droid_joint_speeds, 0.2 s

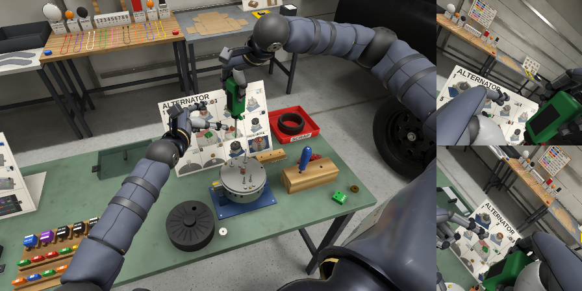R joints 95 27 -75 101 63 -95 72, 565 -63 398, -1 1 -100, 100 -4 -1, 36, tips 15 22 124, 21 72 125, 4 72 125, -12 71 122, -28 68 109. L joints 67 47 -74 105 77 -17 76, 573 7 351, -8 -95 -31, -100 9 0, 96, tips 15 12 123, 24 -106 124, 6 -106 125, -10 -40 66, -22 -39 59. Torso joints 834. Base. Camera 101 312 804, 58 -39 -71, -59 -80 -4

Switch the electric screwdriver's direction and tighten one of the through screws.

[0.00, 0.01, 0.00, 0.00, 0.00, 0.01, -0.01, 0.78, 0.000, 0.000, 0.000, 0.000, 0.000, 0.000, 0.000, 0.000, 0.000, 0.000, 0.000, 0.000, 0.000, 0.000, 0.000, -0.09, -0.13, 0.08, -0.02, -0.38, -0.06, 0.31, 0.00, 0.000, 0.000, 0.000, 0.000, 0.000, 0.000, 0.000, 0.000, 0.000, 0.000, 0.000, 0.000, 0.000, 0.000, 0.000, 0.000, 0.000, 0.000, 0.00]
